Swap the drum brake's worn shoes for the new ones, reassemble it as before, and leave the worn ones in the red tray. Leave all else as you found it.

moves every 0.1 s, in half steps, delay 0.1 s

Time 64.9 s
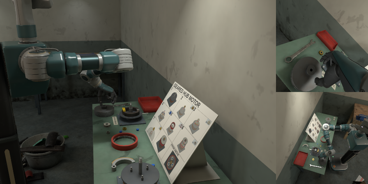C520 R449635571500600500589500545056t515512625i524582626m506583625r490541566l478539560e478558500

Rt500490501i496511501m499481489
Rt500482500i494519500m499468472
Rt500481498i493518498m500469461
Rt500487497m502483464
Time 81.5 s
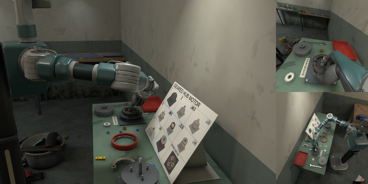C520 R486632543453588503505500600014t515526624i515568625m506543574r490540566l479539560e486563444

R494528499e501508508
R496526502e501510510
R498522502
R496520500
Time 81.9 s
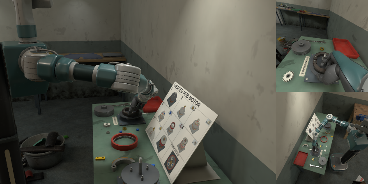C520 R486638543453588504507500600014t515526624i515568625m506543574r490540566l479539560e486565445

R496510500
hold
hold
Rt500505500i500496500
hold
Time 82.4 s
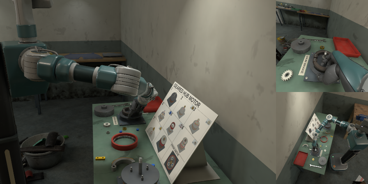C520 R486640543453588504507500600014t515526624i515567625m506543574r490540566l479539560e486566445

Rt500505500i500496500
Rt500504500i501496500
Rt500504500i501496500
Rt499504500i500495500
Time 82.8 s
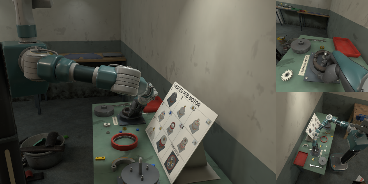C520 R486640543453588504507500600005t515533624i516563625m506543574r490540566l479539560e486566445

Rt499504500i499501500
Rt501509497i501491497m500500499r500500499l500500499
Rt502519492i503481492m500500497r500500497l500500497
R498500502t503525488i505472487l501500497
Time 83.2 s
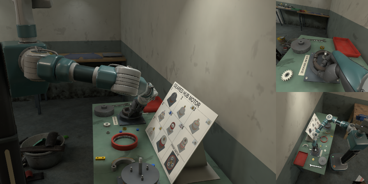C520 R486640543453588504507500600001t515536624i515561625m506543573r490540565l478539559e486566445

Ri505473488m500500497r500500497
Rm500500497r500500497l501501498
Rm500500497l501500498
Rm500500497r500500497l500500498
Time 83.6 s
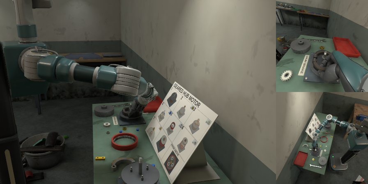C520 R486640543453588504507500600000t515537623i516560625m507544569r490540562l479540556e486566445

Rm500500497l500500498
Rt503524490m500500497r500501497l500500498
Re496524496
Rm500500497r500501497l500501498e493538489
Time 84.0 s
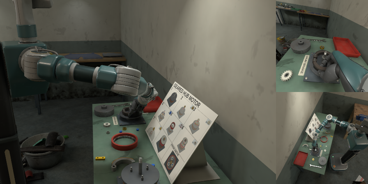C520 R486640543453588504507499600000t516536623i516560625m507544566r490541559l479540553e485568445

Re491542489
Re491538491
Rm500501499r500501499l500501499e492532495
hold
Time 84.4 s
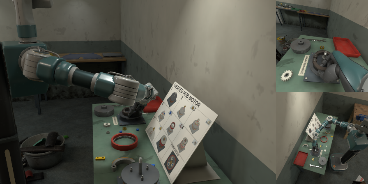C520 R486640543453588504507500600001t516536623i516560625m507544563r490541557l478541551e483575442

hold
R498480500
R498460500
R496442500
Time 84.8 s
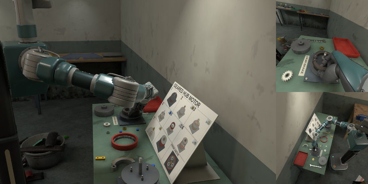C520 R486636543453588504507500600001t516536623i516560625m507545563r490542556l478542551e484574441

R496436502
R498432502498502500500
R501434506498504500500
R505438515500510500500
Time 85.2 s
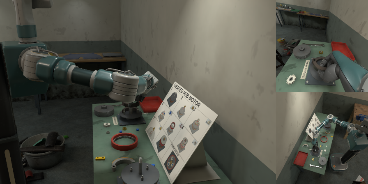C520 R486622543453588504509500600001t516536623i516560625m507545563r490542556l478542551e484568440

R512448525500520500500e504470502
R524474547500538500500e507468515
R534502566500556500500
R537520570500560498500
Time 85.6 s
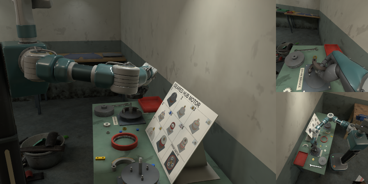C520 R492617553456588516535501594001t516536623i516560625m507545563r490542556l478542551e486561443

R538528568500558498500
R534530566500556498500
R530530563502554498500
R530530563502554498500
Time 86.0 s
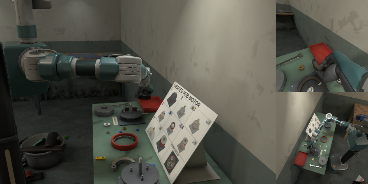C520 R500623567466588532570501572001t516536623i516560625m507545563r490542556l478542551e487556455

R535534570500560498500
R541538578500568498500e488596581
R542540584500572498500e476600598
R544544585500572498500e464570621
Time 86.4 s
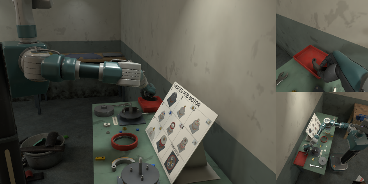C520 R510631584484588544595501532001t516536623i516560625m507545563r490542556l478542551e485570473

R538536584500568498500e453544634
R533536576500564498500e439534635
R527526557500550498500
R517518536500534498500
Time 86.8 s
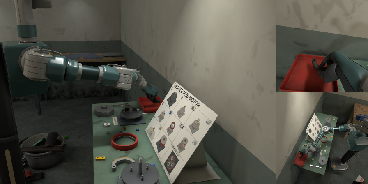C520 R519638600505588547599501488001t516536623i516560625m507545563r490542556l478542551e474577500

R508510517498518498500
hold
hold
R496500498
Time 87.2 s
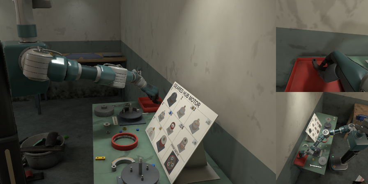C520 R520639602509588546598500480001t515536623i516560625m507545563r490542556l478542551e470578506

hold
hold
R496498498
hold
hold
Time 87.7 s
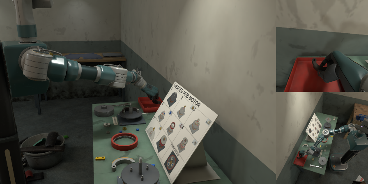C520 R520639602509588546598500480001t515536623i516560625m507545563r490542556l478542551e471578506

hold
R499508510
R500518520
R496528516500502500500
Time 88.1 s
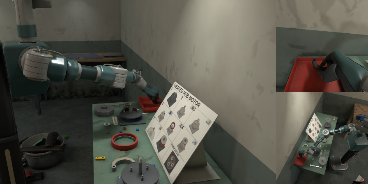C520 R521641604509589546598500480001t515536623i516560625m507545563r490542556l478542551e468579509

R495530506
R496530498
R498526496t503518493i503480492r500501500
R498516498t501506498i501493498
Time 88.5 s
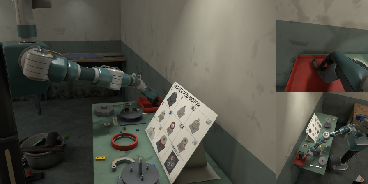C520 R520647605509588546598500479001t515536623i516560625m507545563r490542556l478542551e464583512

Rt500499500i500501500r500499500
Rt500499500r500499500
R496498498t500499500i500501500
Rt500498500i500502500
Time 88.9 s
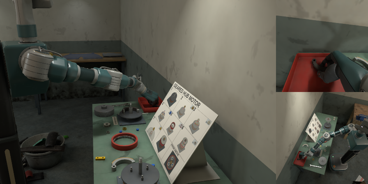C520 R520649605510588546598500479004t515534624i517562625m507545563r490542556l478542551e464584512

Rt500493500i499505500m500500502r500500501l500499501
Ri499505500m500499506r500498503
Ri499503500r500499506l501498505
Rm500500506l501499504
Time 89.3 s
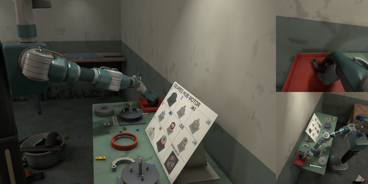C520 R520649605510588546598500479013t515528624i516567625m507544567r491540558l478541552e464584512

Rm500500502r500500503l501498504
Rt500499501m500500502r500500502l501499503
Rm499500502r500500502
hold
Rm500500502r499500502l500500501
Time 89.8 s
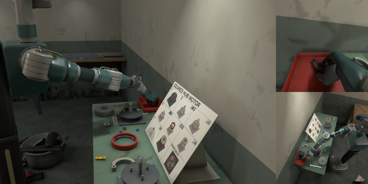C520 R520649605510588546598500479014t515526625i515568625m506543572r490540565l479538558e464584512

Rm500500502l500500501
Rm500500502
R498496500r500500501l500501501
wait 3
R498480498
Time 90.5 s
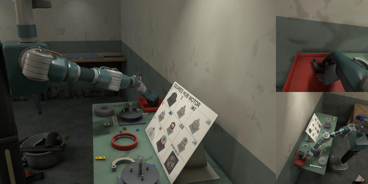C520 R521649605510588546598500479014t515526625i515568625m506543574r490540566l479539560e464583512

R498462498
R498446496
R497444488500504500500e526468484
R503456464498516500500
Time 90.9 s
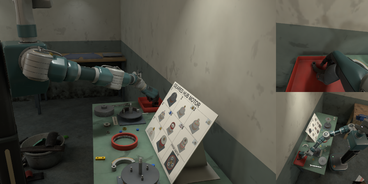C520 R521640605510588546598500479014t515526625i515568625m506543574r490540566l479539560e469578508

R510474439496528502500
R516492413496540504500
R522502398494550503500e522498464
R523508390492554503500e517500468
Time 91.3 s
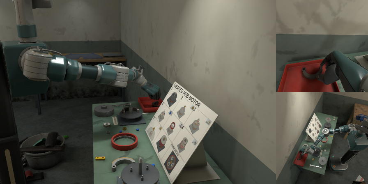C520 R524636589519590540590500456014t515526625i515568625m506543574r490540566l479539560e475576500

R523506390494554503500t500499500i500501500e517504471
R523508390493554505500e513506467
R523508392493552507500e511508471
R522508400495548506500e511506473
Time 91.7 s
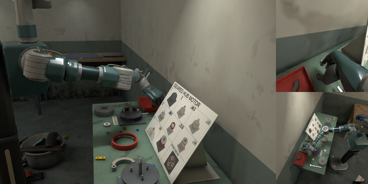C520 R530637565529592526566500425016t515525625i516568625m506543574r490540566l479539560e478577492

R519508411495544506500
R512504435496532504500
R506502460498520504500
R502500480500510502500
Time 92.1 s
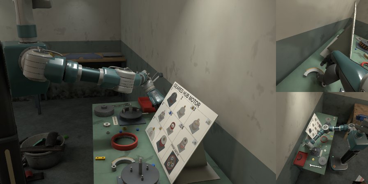C520 R534639548532594515542500409016t515525625i516569625m506543574r490540566l479539560e480578487

hold
hold
hold
hold
hold
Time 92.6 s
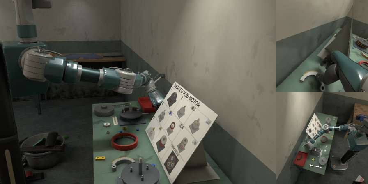C520 R534639546531594514540500408016t515525625i516569625m506543574r490540566l479539560e480578487

R498498502
hold
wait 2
R499514508
R503532512
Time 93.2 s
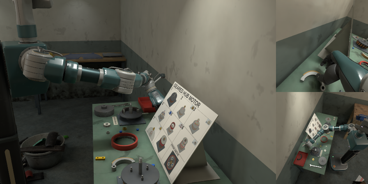C520 R535639546531594514540500408016t515525625i516569625m506543574r490540566l479539560e479578488

R501538510
R498534504
R496530500
R496524498
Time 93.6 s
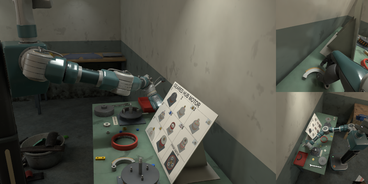C520 R535647548531594514540500408016t515525625i516569625m506543574r490540566l479539560e477582492

R496514500
hold
R498498500
Rt500504500i499497500
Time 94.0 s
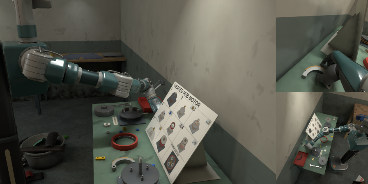C520 R535650548531594514540500408016t515525625i516569625m506543574r490540566l479539560e476584492

Rt500506500i500495500
Rt500506500i500495500
Rt500505500i500494500
Rt500505500i500494500
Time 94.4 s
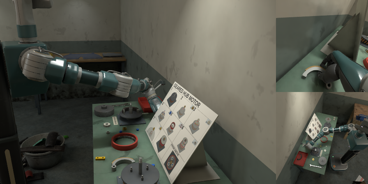C520 R535650548531594514540501408007t515532625i515563626m506543574r490540566l479539560e476584492

Rt500506500i501494500
Rt500506498i501494498
Rt502516494i503485494m500500498r500500498l500500498
Rt502524489i504476489m500500497r500500497
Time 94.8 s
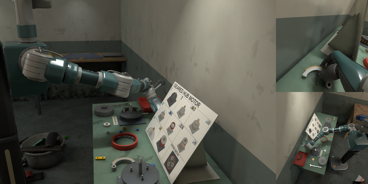C520 R535650548531594514540500408003t515534625i516560625m506544573r490540566l479539559e476584492

Rt503526489i504476489m500500497r500500497l501500497
Rt503526489i503474488m500500497r500500497
Rt505525489m500500497r500500497l501501498
Rt506525489m500500497r500500497l501500498
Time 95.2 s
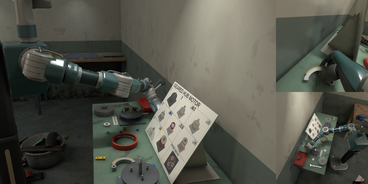C520 R535650548531594514540500408001t513535624i516559625m506544569r490540562l479540556e476584492

R496496500t507526489m500500497r500500497l500500498
R496478500
R498458500m500500497r500501497l500500498
R498442500e515466495
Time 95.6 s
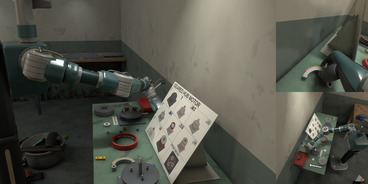C520 R535646548531594514540500408002t515535624i516559625m506544566r490540559l479540554e478582491

R496436502m500500497l500501498
R498432502
R496432502m500501498r500501499
R496432500
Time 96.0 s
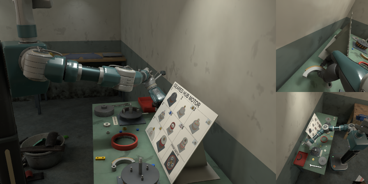C520 R535632548531594514540501408002t515535624i516559625m506544563r490541557l478541552e481574488

R496432498r500501499l500501499
R496432498
R492432495
R487434487e510468481
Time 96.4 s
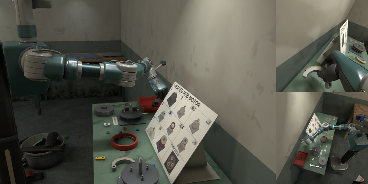C520 R535617547531594514540500408002t515535624i516559625m506545562r490542556l478542551e483568486

R482438478e512466475
R473444467498498500500
R464454454
R450470433500496500500e516488421
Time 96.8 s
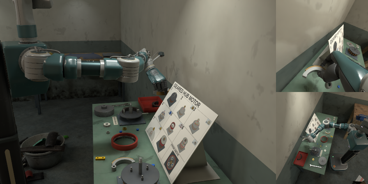C520 R530605540531594514541500409002t516535624i516559625m506545562r490542556l478542551e486562476

R436488413e514478399
R427506400500496500500e508476394
R427520399500496500500e500484394
R431528399500494502500e494496397
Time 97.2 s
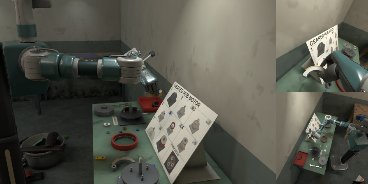C520 R516606520532594516544500410002t516535624i516559625m506545562r490542556l478542551e487558454

R436530397500494502500e484504396
R440530392498496502500e478510391
R449528388500496500500e467506386
R457534387500494502500
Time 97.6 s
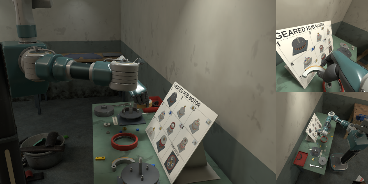C520 R503612497531594517548500412002t516535624i516559625m506545562r490542556l478542551e482559431

R465532386500494502500
R473534385498494500500
R481534386498494500500
R484542400498494500500
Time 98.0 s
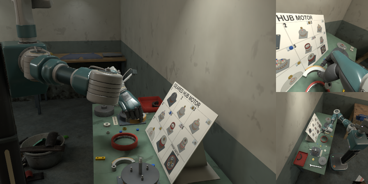C520 R498620471530594518552500415002t516535624i516559625m506545562r490542556l478542551e467560405

R488548418500494500500
R491554447
R495558469
R497562488
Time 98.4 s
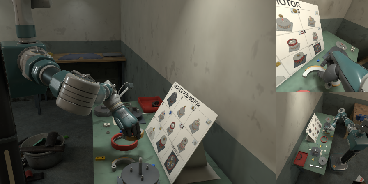C520 R496632458529594519554500416002t516535624i516559625m506545562r490542556l478542551e456561394

R498562496
R498554500
R496542500
R496522502
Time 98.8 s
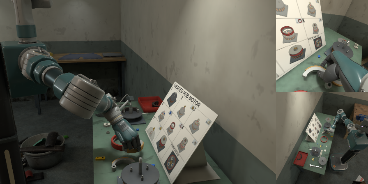C520 R496644458529594519554500416002t516535624i516559625m506545562r490542556l478542551e459564397

hold
hold
R498498500
R498500500500498500500
R498510500e504496504
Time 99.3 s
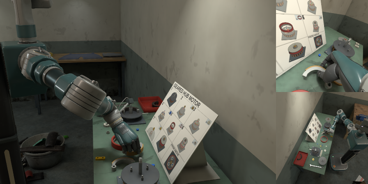C520 R496645458529594519555500416002t516535624i516559625m506545562r490542556l478542551e459564397

R498520500
R500520502
R496520502t503520492i504480492r500501500
R496512502t501507498i501493498
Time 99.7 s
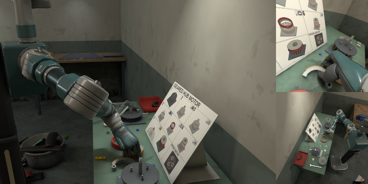C520 R496650458529594519555500416002t516535624i517559625m506545562r490542556l478542551e461565399

Rt500499500i499500500r500499500
R498498500t500499500i499501500r500499500
Rt500499500i499502500
Rt500498500i499502500
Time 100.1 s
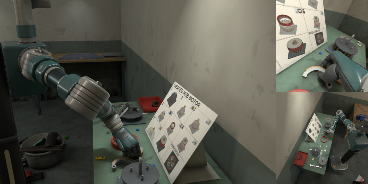C520 R496650458529594519555500416006t515532624i516562626m506545562r490542556l478542551e461565399

Rt500494500i499505500m500500502r500500501l500499501
Rt500493500i499506500r500498503
Rm500500505r500499506l501498505
Ri500502500m500497506r500499504l501499504
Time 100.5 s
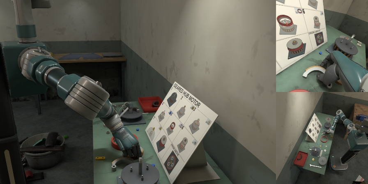C520 R496650458529594519555500416015t515526624i515568626m506545565r491540559l478540553e461565399

Rm500499507r500500503l501498504
Rm500500505r500500502l500500504
Rm500501504
Rr500500502l500500502
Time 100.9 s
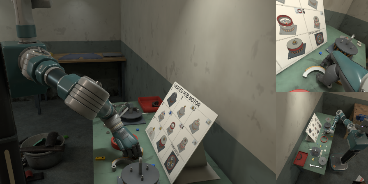C520 R496650458529594519555500416016t515525624i515568626m507543572r491540563l478539558e461565399

Rm500500502r500500502l500500501
hold
Rr499500502
R498496502
R498480502
R496460500
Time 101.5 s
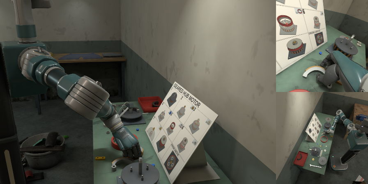C520 R496649458529594519555500416016t515525624i515568626m507543574r490540566l478539559e461565399

R496448500500492500500
R498446500498482500500
R500460500493462507500
R502480500485442515500
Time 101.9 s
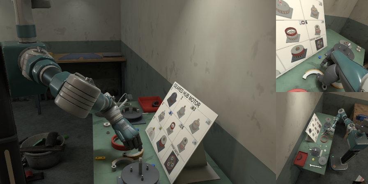C520 R496639458523595521567500426016t515525624i515568626m507543574r490540566l478539559e454561392

R502492502474432520500
R502496504468428519500
R500500504473428511500
R498500502481428506500
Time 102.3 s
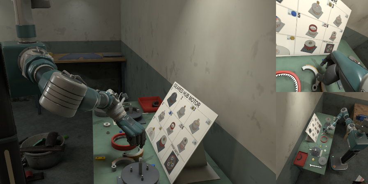C520 R496638458503600508595500469016t515525624i515568626m507543574r490540566l478539559e447558388

R496500498492428501500
R496500498500428500500e441486466
R494502497502428500500
R496500500504430500500
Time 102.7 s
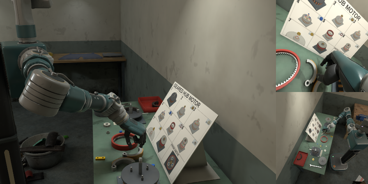C520 R496638457498600505597501523016t515525624i515568626m507543574r490540566l478539559e436555382

R496500500504436500500
R498500500504442502500
R498500498502446502500e507474507
R500500500502452500500
